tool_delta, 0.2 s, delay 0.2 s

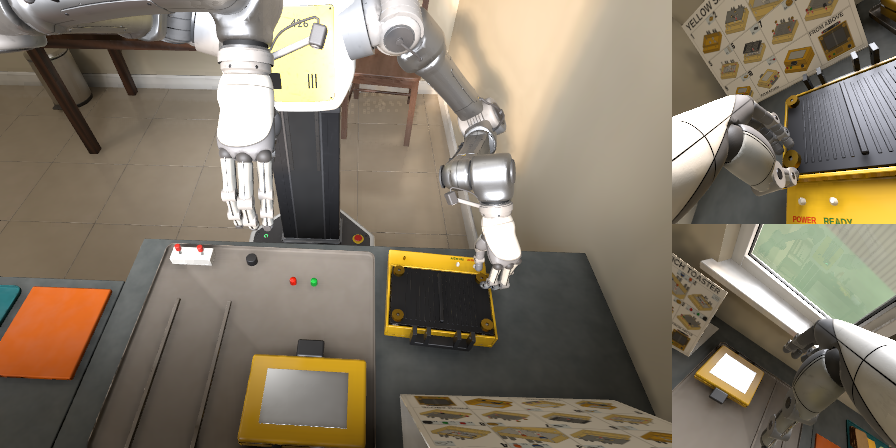R -96 393 392, 0 100 0, -4 0 -100, 104, tips 9 -10 133, 25 112 135, 7 113 135, -11 113 131. L 326 760 483, -1 100 0, -27 0 96, 26, tips 15 -30 134, 26 -72 135, 7 -72 136, -11 -43 71. Base. Camera 836, 0 77 64, 100 0 0

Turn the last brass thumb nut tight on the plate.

R500501500500500500500 L502499508501499435491t501495500i500504500m500506499r500500500 B500500500
